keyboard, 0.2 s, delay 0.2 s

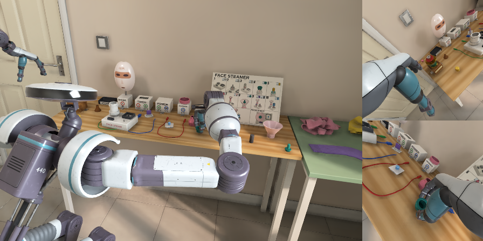R 122 688 1307, 0 100 4, -21 -4 98, 38, tips 22 27 153, 33 86 155, 9 86 154. L -815 447 1420, 0 100 0, -47 0 -88, 119, tips 21 14 152, 30 -130 154, 6 -130 154. Base. Camera 722, 1 44 90, 100 -3 0

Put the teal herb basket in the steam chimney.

R> a21 r25 w4 q3 x15
